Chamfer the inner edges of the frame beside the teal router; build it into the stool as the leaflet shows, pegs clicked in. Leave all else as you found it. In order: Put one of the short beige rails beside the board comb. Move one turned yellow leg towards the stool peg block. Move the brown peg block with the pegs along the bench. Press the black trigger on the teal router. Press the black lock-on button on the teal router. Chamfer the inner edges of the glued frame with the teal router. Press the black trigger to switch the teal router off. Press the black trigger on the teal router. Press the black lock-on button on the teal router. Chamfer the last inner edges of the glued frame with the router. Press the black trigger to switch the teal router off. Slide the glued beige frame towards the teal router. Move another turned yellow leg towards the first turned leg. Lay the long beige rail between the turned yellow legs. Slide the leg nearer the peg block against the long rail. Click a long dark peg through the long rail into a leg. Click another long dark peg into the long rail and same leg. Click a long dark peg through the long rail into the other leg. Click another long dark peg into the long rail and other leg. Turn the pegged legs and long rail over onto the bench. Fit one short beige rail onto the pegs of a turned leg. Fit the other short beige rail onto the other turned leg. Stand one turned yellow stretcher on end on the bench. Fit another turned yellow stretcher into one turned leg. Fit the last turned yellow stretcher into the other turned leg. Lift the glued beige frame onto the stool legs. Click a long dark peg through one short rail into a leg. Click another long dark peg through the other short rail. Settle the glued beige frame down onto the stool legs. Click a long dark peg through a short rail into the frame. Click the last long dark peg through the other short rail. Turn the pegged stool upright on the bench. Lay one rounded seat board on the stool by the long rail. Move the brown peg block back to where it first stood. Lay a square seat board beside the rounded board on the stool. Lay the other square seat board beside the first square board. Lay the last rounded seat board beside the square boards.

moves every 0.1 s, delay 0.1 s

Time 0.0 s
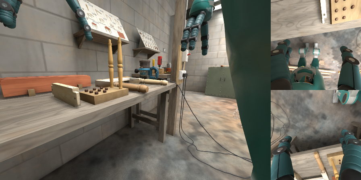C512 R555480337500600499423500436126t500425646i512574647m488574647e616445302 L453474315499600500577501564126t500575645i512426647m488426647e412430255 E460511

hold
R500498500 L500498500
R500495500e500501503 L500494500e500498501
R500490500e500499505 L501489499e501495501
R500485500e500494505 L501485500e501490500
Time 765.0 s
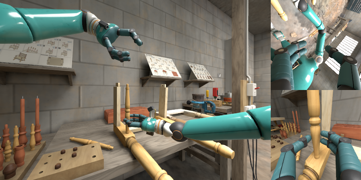C500 R495534376416493554555497584024t500479646i512520646m488520646e598513300 L499465332578557475562425523048t500533645i512468646m488468646e425469289 E485500

Rt500492500m500508500
R500499500
hold
Ri500501500
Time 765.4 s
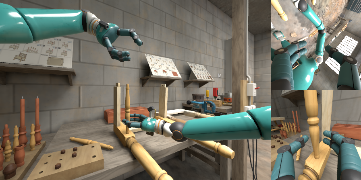C500 R495534376416493554554497584040t500471646i512528646m488527647e598513300 L499465332578557475562425523048t500533645i512468646m488468646e425469289 E485500

Ri500501500m500501500
R500499500
hold
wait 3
R504500497
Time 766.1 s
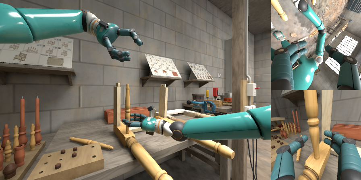C500 R495534376416493554554497584042t500470646i512529646m488529647e599513300 L499465332578557475562425523048t500533645i512468646m488468646e425469289 E485500

R511501493
R518502489
R521502486
R520501487
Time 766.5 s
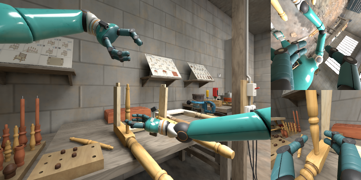C500 R500534373416493554555497584042t500470646i512529646m488529647e603512298 L499465332578557475562425523048t500533645i512468646m488468646e425469289 E485500

R516501490
R510501494
hold
hold
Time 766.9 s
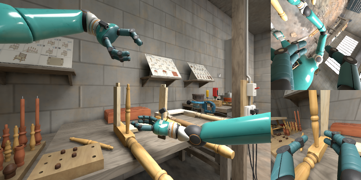C500 R507535369416493554555497584042t500470646i512529646m488529647e609510294 L499465332578557475562425523048t500533645i512468646m488468646e425469289 E485500

hold
R501501495497499496500 L487502506503499498500t500499500i500501500
R502501490494499490500 L472505512507499496500t500495500i500504500m500503500
R502499482494498484500 L458508517511498494500t500499500i500501500m500501500
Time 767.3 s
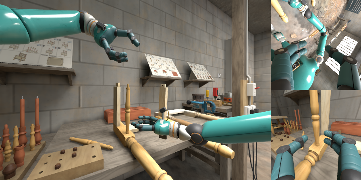C500 R507535367416499554554497584042t500470646i512529646m488529647e610509293 L495465334580556477560423521047t500532645i512468646m488468646e423470289 E485500

R500497474495495481500 L451510519513497494500t500495499i500504500m500504500
R500494469497493480500e512510480 L447510518515497496500t500502500i500499500m500499500
R501491468501492480500e510508483 L447510516516497497500m500499501
R502488470507492481500e510494492 L446511514516497499500t500503501
